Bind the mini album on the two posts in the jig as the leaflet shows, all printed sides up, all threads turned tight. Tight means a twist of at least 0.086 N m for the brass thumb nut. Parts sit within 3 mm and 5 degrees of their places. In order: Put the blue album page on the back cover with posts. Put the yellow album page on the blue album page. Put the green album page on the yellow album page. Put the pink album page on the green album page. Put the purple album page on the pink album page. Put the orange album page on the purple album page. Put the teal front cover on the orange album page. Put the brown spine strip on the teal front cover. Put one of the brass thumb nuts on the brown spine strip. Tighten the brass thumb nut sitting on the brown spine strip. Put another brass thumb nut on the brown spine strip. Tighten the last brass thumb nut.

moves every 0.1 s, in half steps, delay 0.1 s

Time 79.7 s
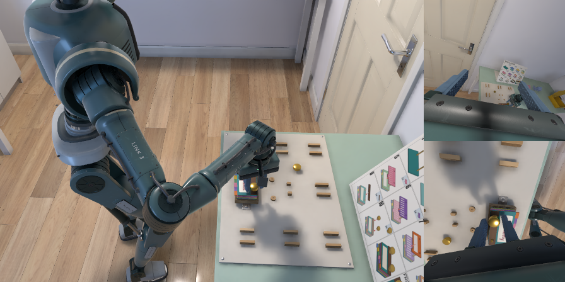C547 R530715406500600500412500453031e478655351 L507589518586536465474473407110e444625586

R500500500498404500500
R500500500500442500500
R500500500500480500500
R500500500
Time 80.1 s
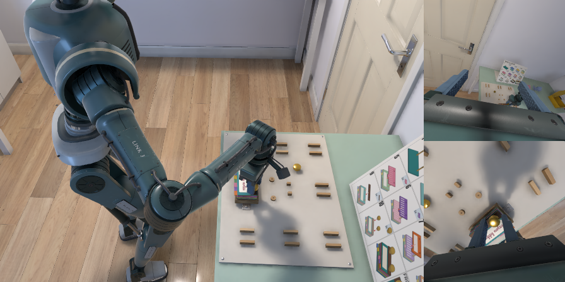C547 R530715406500600500449500414031e478654351 L507589518586536465474473407110e444625586

R500500502500500500487
hold
hold
hold
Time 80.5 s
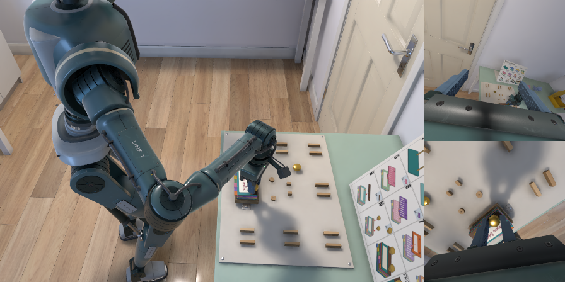C547 R530715406500600500450500413024e478654351 L507589518586536465474473407110e444625586

R500500500500508500500
R500500500500544500494
R500502500500580500500
R500502500500596500500
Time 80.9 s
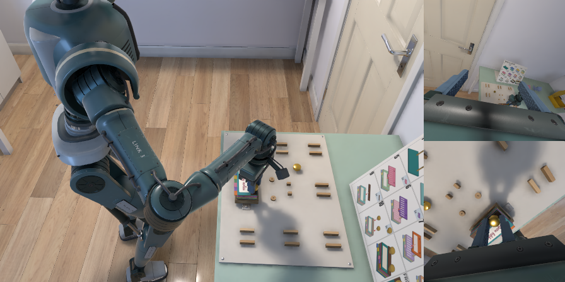C547 R530715406500600500431500427023e478655351 L507589518586536465474473407110e444625586

R500502500500600502500
R500502500500602502500
R500502500500600502500
R500502500501600502500
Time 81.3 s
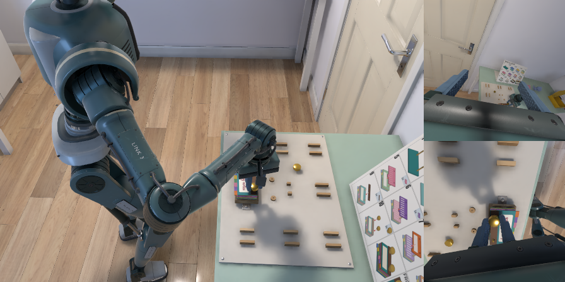C547 R530715406500600500400500495023e477658352 L507589518586536465474473407110e444625586

R498502500501602502500
R499502498500600502500
R499504498500600502500
R500504498500600502500
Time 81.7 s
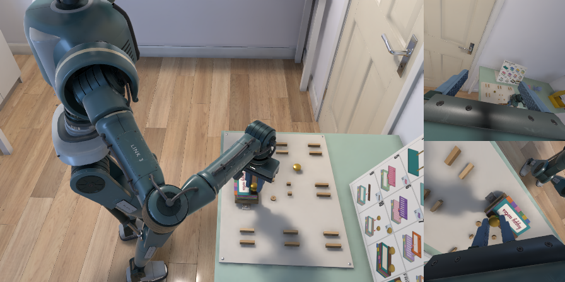C547 R530715406500600500425500566023e476660353 L507589518586536465474473407110e444625586

R500504498500600502500
R499504498501600502500
R499504498501600502500
R500504498500600502500
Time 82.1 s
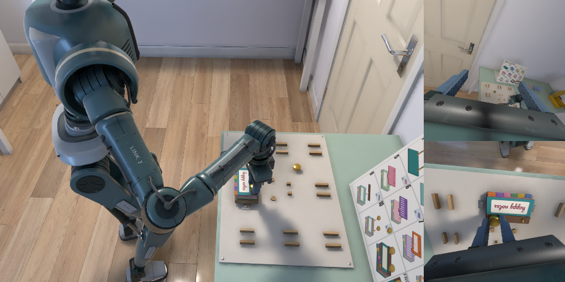C547 R530715406500600500492500600023e475664354 L507589518586536465474473407110e444625586

R500504498500602502500
R500504498500602502500
R499504498500600502500
R499504498500600502500e492518508
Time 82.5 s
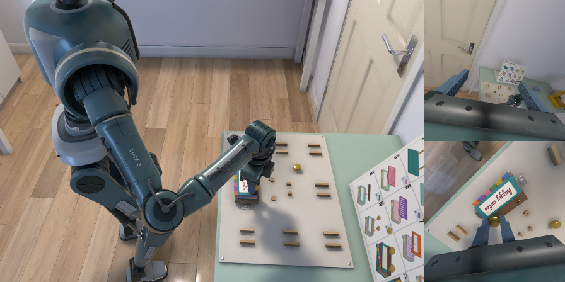C547 R530715406500600500564500577023e473669356 L507589518586536465474473407110e444625586

R499504498500602502500
R499504496500600502500
R499504496500600502500
R499504496500602502500
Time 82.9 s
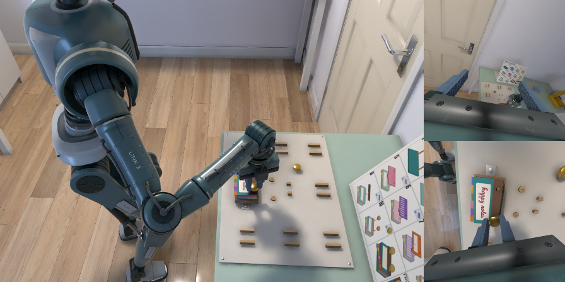C547 R530715406500600501599500511023e472674359 L507589518586536465474473407110e444625586

R499504496498594501500
R499506496498558501500
R499504496498520501500
hold
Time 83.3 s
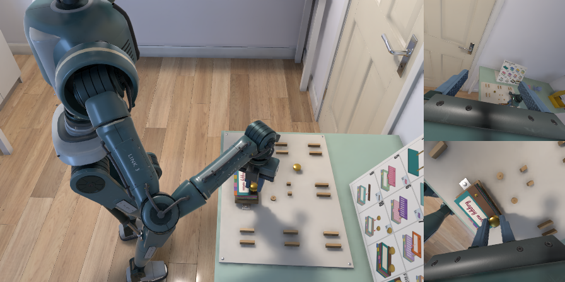C547 R530715406500600501591500458023e470678363 L507589518586536465474473407110e444625586

hold
R499504496498500500510
R499504496498500500508
hold
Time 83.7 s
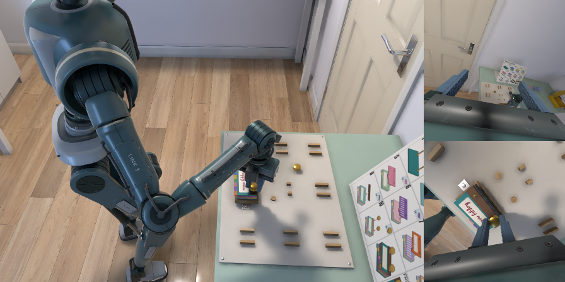C547 R530715406500600500590500457028e470678363 L507589518586536465474473407110e444625586

hold
R500500500500476500500
R500500500500434500500
R502498500500406498500
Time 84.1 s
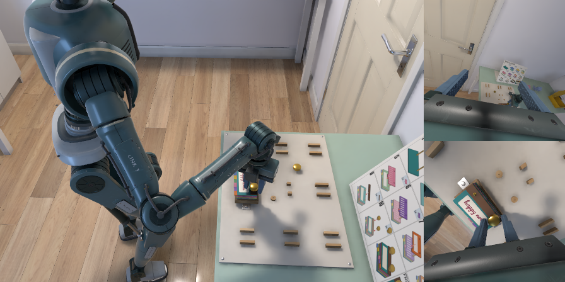C547 R529715405500600500595500470031e471676361 L507589518586536465474473407110e444625586

R501498502500398498500
R500498502500396498500
R500500500500398500500
R500500500500398500500
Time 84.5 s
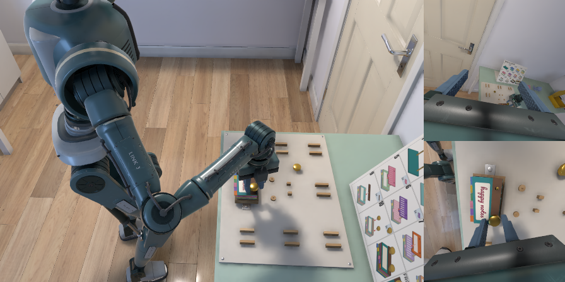C547 R530715406500600500589500546031e473670357 L507589518586536465474473407110e444625586

R502498500502398499500
R500500502502398499500
R500500500500398498500
R500500500498398500500
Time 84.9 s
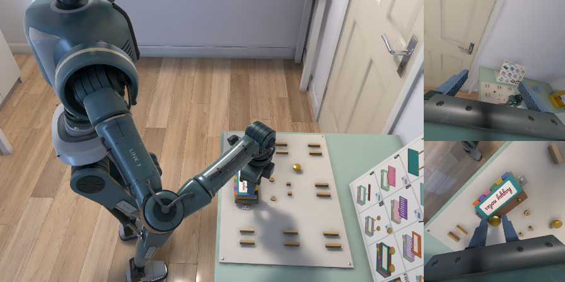C547 R529715406500600500530500595031e474664354 L507589518586536465474473407110e444625586

R500500500500398500500
R500500500500398498500
R500498500500398498500
R501498502500398498500
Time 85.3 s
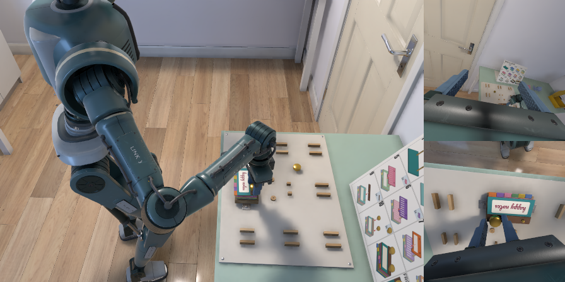C547 R529715406500600500454500589031e476661353 L507589518586536465474473407110e444625586

R502500500500398498500
R500500500500398500500
R500500500500398498500
R500500500500398498500
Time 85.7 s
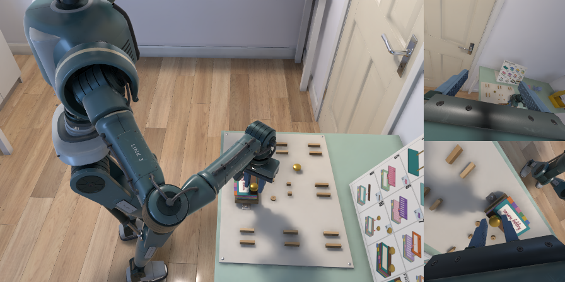C547 R530715406500600500405500530031e477658352 L507589518586536465474473407110e444625586

R500500500500398498500
R500498500500398498500
R500500500499398498500
R500500500499398498500
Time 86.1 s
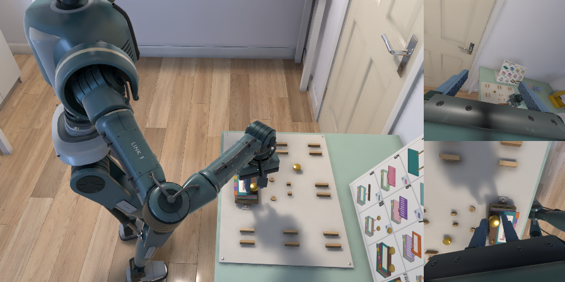C547 R530715406500600500411500454031e478655351 L507589518586536465474473407110e444625586

R500500500500398500500
R500500500500422500500
R500500500500464498500
R500500502500490500500
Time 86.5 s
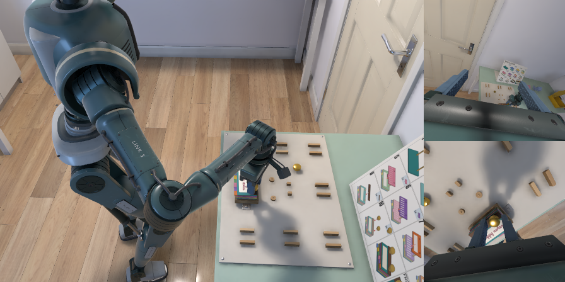C547 R530715406500600500456500410031e478654351 L507589518586536465474473407110e444625586

hold
R500500500500500500487
hold
hold
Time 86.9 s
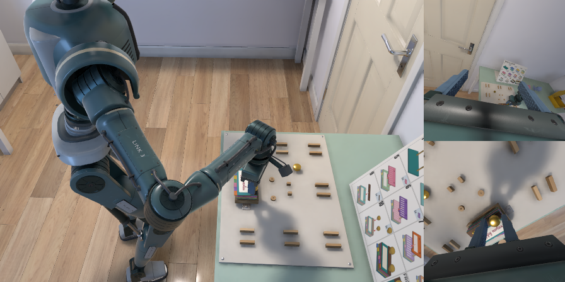C547 R530715406500600500458500409024e478654351 L507589518586536465474473407110e444625586

hold
R500500500500524500500
R500500500500566500494
R500500500500592502500
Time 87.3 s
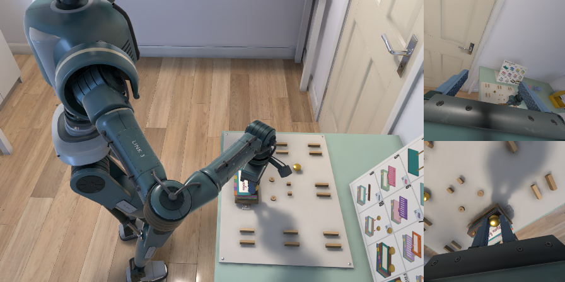C547 R530715406500600500445500417023e478654351 L507589518586536465474473407110e444625586

R500502500500598502500
R500502500500600502500
R500502500500600502500
R500502500500600502500
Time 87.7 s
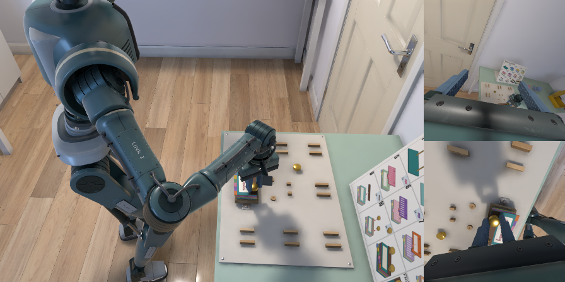C547 R530715406500600500403500477023e478657352 L507589518586536465474473407110e444625586

R500502500502600500500
R500502500502602500500
R500502500500602502500
R500502498500600502500
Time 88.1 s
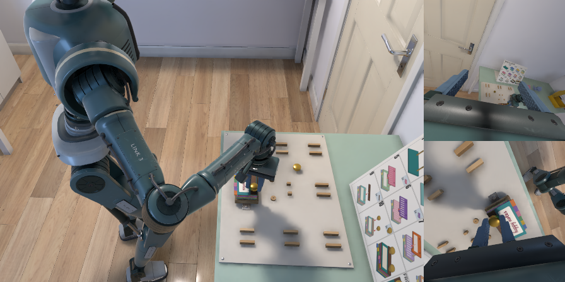C547 R530715406500600500414500552023e476659353 L507589518586536465474473407110e444625586

R500502498500600502500
R499502498500600502500
R500502498501600502500
R500504498501600502500
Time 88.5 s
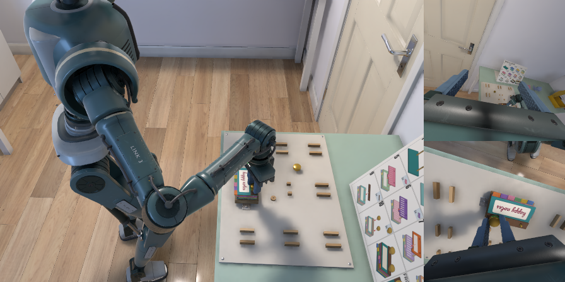C547 R530715406500600500474500597023e475663354 L507589518586536465474473407110e444625586

R500504500500600502500e495512505
R500504498500602502500
R500504498500602502500
R500504498500600500500
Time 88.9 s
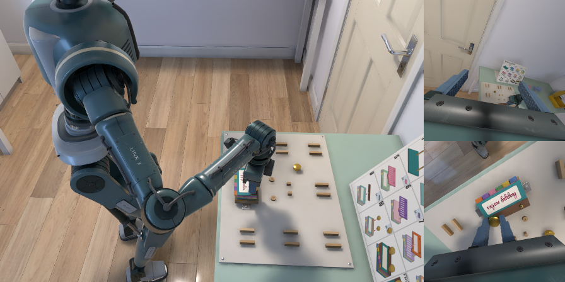C547 R529715406500600500549500587023e474666355 L507589518586536465474473407110e444625586

R500504498500600500500
R500504498500600502500
R499504496500600502500
R499504496498600501500
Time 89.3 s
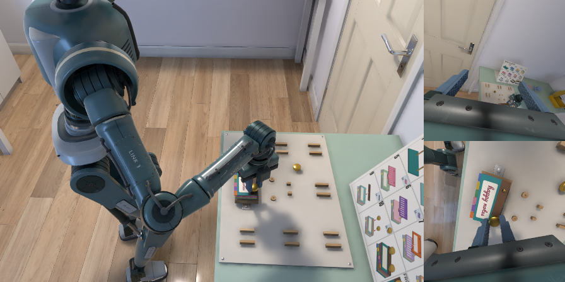C547 R530715406500600501596500529023e472672358 L507589518586536465474473407110e444625586

R499504496498602501500
R499504496498578501500
R499504496498536501500
hold
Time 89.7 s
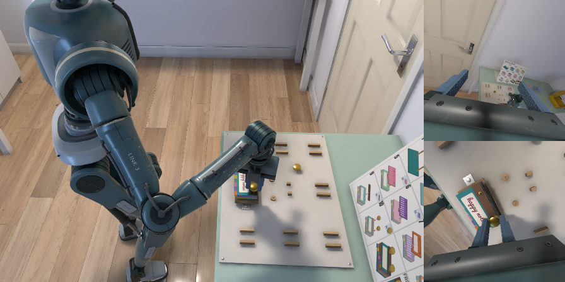C547 R530715406500600501594500467023e471676362 L507589518586536465474473407110e444625586

hold
R499504496498500500510
R499504496498500500508
hold
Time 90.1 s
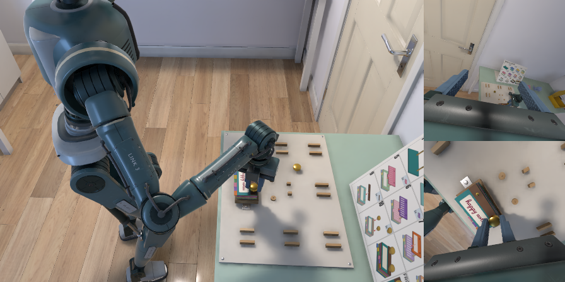C547 R530715406500600500594500465031e470677361 L507589518586536465474473407110e444625586

hold
R500500502500492500500
R500500502500456500500
R502498500500418498500
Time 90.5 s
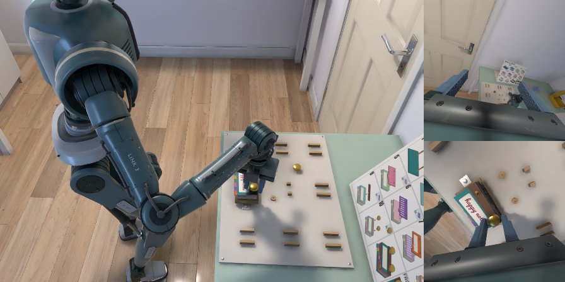C547 R529716406500600500596500472031e471675361 L507589518586536465474473407110e444625586

R502498500500402498500
R500500500500398500500
R500500500500398500500
R500500500500398498500
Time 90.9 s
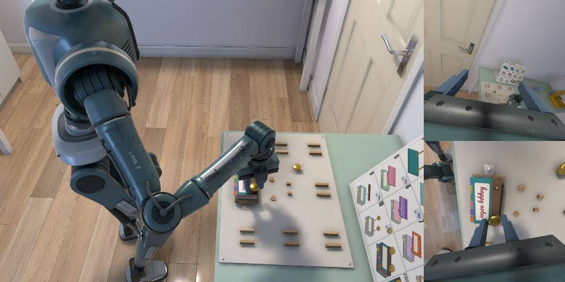C547 R530715406500600499589500545031e473669357 L507589518586536465474473407110e444625586

R500500500500398498500
R500500502500398500500
R501498502500398500500
R502500500500398498500
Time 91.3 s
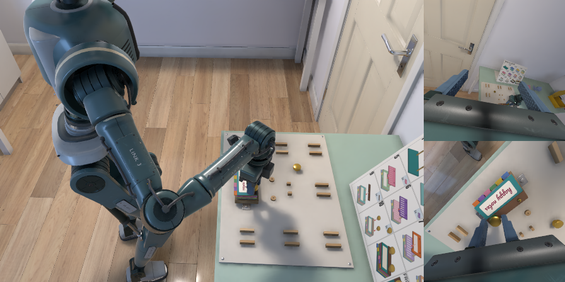C547 R530715406500600500532500595031e475664354 L507589518586536465474473407110e444625586

R500500500502398499500
R500500500500398500500
R500500500500398500500
R500500500500398498500
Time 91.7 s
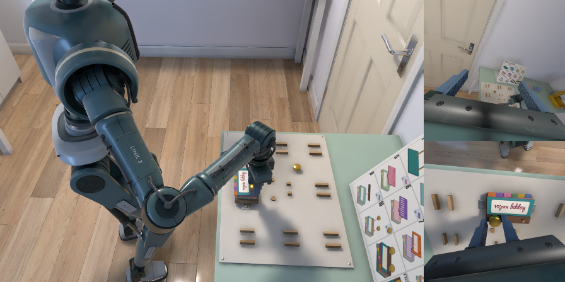C547 R530715406500600500464500593031e476661353 L507589518586536465474473407110e444625586

R500498500500398498500
R500500500500396498500
R500500500500398498500
R500500500500398498500
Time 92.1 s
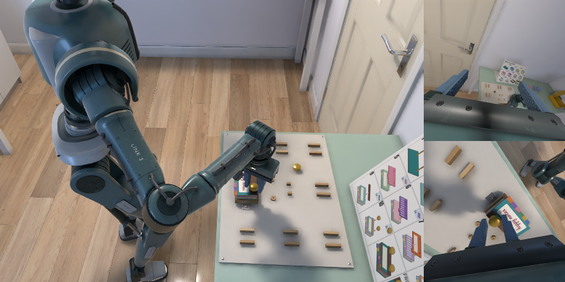C547 R530715406500600500405500531031e477657352 L507589518586536465474473407110e444625586

R500500502500398498500
R500500500499398498500
R500500500498398500500
R502500500500398500500
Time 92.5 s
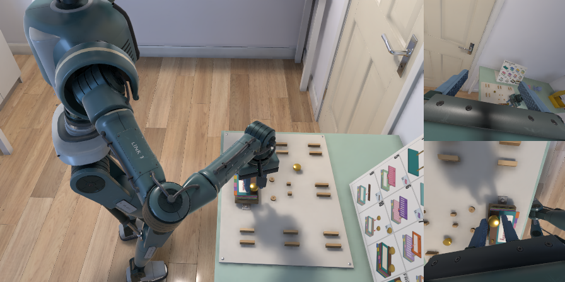C547 R529715406500600500411500455031e478655351 L507589518586536465474473407110e444625586

R502500500500398498500
R500500500500404498500
R498500500500440500500
R500500500
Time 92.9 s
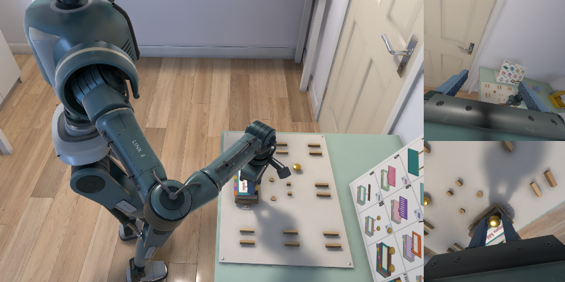C547 R529716406500600500462500407031e479654351 L507589518586536465474473407110e444625586

hold
R500500500500500500487
hold
hold
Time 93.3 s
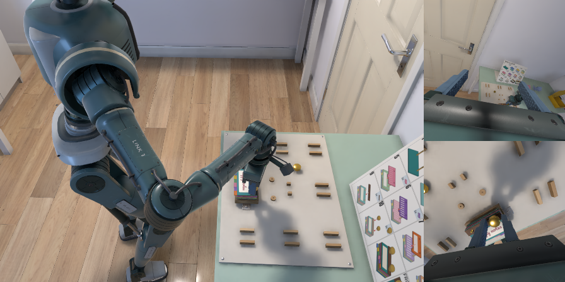C547 R530715406500600500466500406026e479654351 L507589518586536465474473407110e444625586

hold
R500500500500508500500
R500500500500544500494
R500500500500580500500
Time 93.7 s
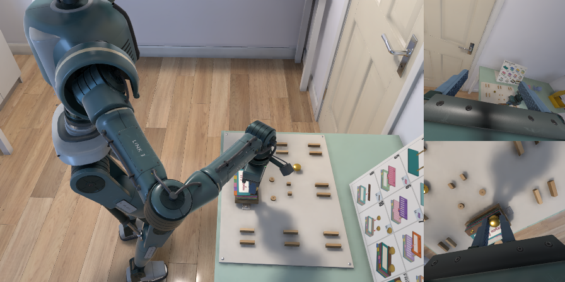C547 R530715406500600500459500409023e478654351 L507589518586536465474473407110e444625586

R500500500500596500500
R500500500500600502500
R500502500500600502500
R500502500500600500500
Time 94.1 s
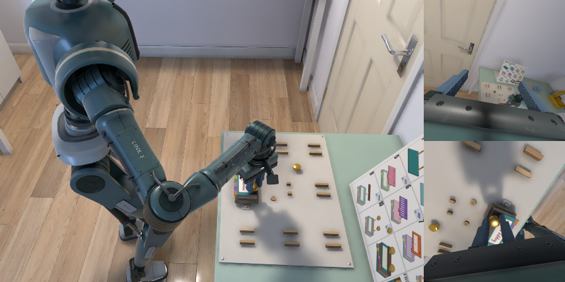C547 R530715406500600500408500460023e478656352 L507589518586536465474473407110e444625586

R500502500500600500500
R500502500501600502500
R500502500501602502500
R500502500500602502500
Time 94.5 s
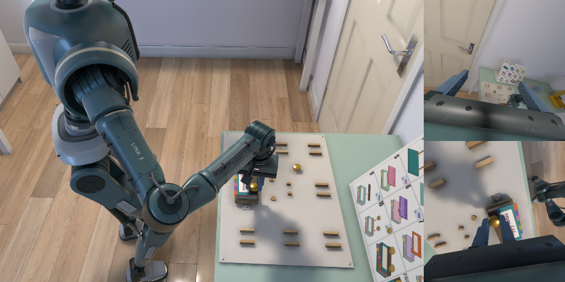C547 R530715406500600500406500535023e477659352 L507589518586536465474473407110e444625586

R500502498500600502500
R500502498501600502500
R500502498500600502500
R498502500500600502500
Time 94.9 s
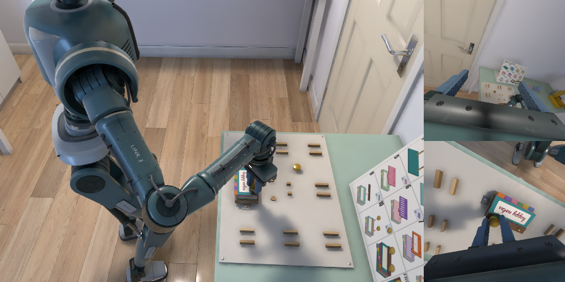C547 R530715406500600500457500590023e476662353 L507589518586536465474473407110e444625586

R498502500500602500500
R500502498500600500500e495512503
R500502498500600502500
R500502498500600502500
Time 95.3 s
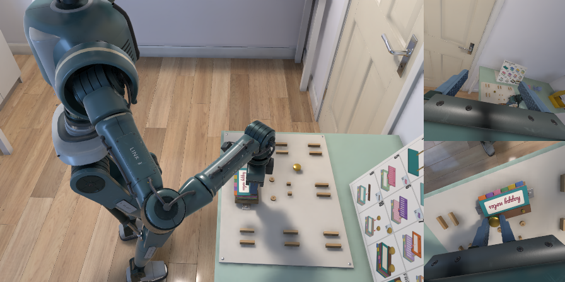C547 R529715406500600500532500595023e475665355 L507589518586536465474473407110e444625586

R500502498500600502500
R501502496500602500500
R501502496500602500500
R499504496500600502500
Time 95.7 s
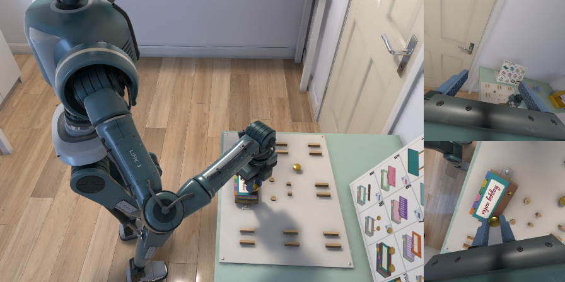C547 R530715406500600500589500546023e473670357 L507589518586536465474473407110e444625586

R499504496500602502500
R499504498498596501500
R498502500498558501500
R500502500500520500500
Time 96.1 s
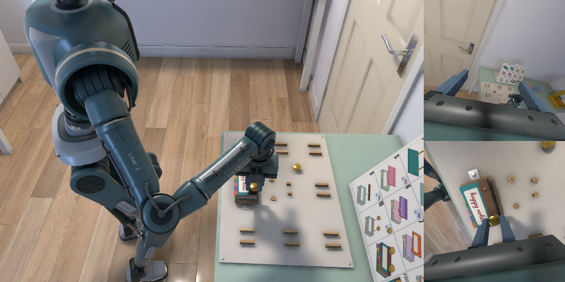C547 R530715406500600500597500478023e471675360 L507589518586536465474473407110e445625586

hold
hold
R500502500500500500511
hold
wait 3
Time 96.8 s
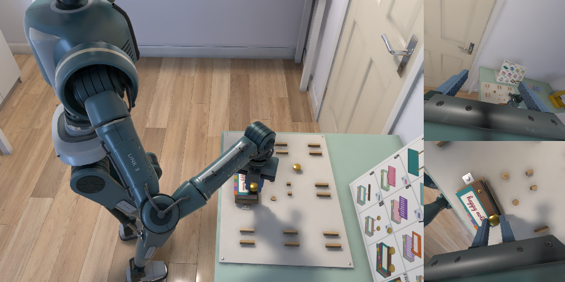C547 R529715406500600500597500474023e471676360 L507589518586536465474473407110e444625586

hold
hold
hold
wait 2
R503484503500478500500
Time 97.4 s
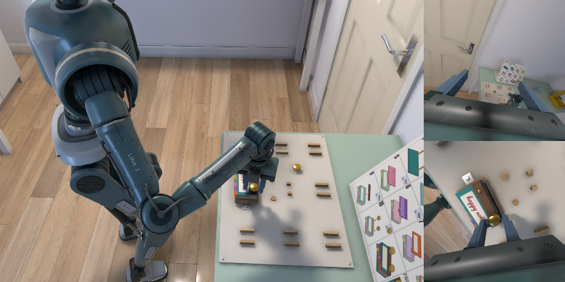C547 R529716406500600500597500474034e471676360 L507589518586536465474473407110e444625586

R509468506500452500506e523470489
R519472515500428500500e538456489
R531484524500408498500e544466505
R544496531500398498500
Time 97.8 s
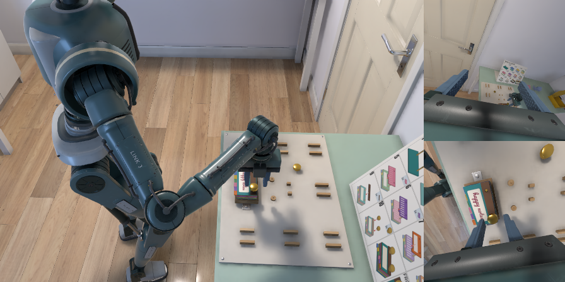C547 R533711408500600500599500516040e478669360 L507589518586536465474473407110e444625586

R551506537502398499500
R554510540502396499500
R553512542500396498500
R553514542500398498500
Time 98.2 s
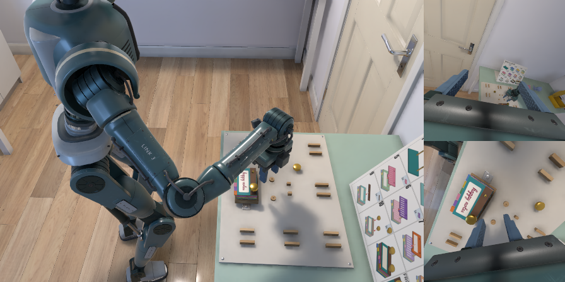C547 R544712416500600500558500582040e488668369 L507589518586536465474473407110e444625586

R554516540500398498500
R554516540500396498500
R552514540501396496500
R547512536501396496500
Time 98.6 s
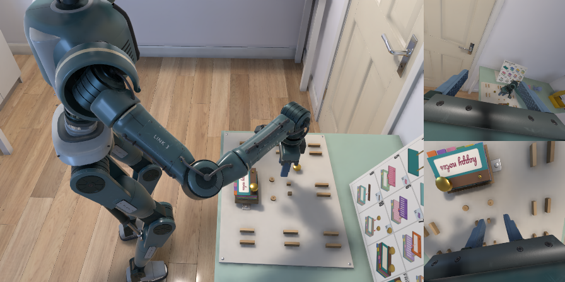C547 R556715425499600500483500599040e498665381 L507589518586536465474473407110e444625586

R543512533500400498500
R538510530500418498500
R529508524500442498500
R516504512500470498500
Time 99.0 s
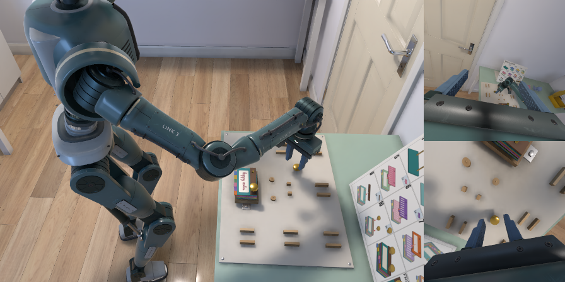C547 R565718432500600500425500566040e503662390 L507589518586536465474473407110e444625586

hold
hold
R500500498500500500500
hold
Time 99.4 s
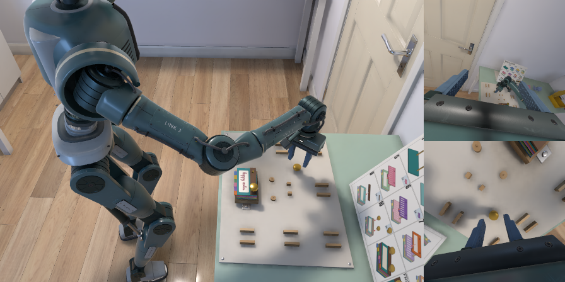C547 R567718432500600500420500560040e504662391 L507589518586536465474473407110e444625586

R500504500500506500500
R500508500500516500500
R502514500500524500500
R502520500500528500500
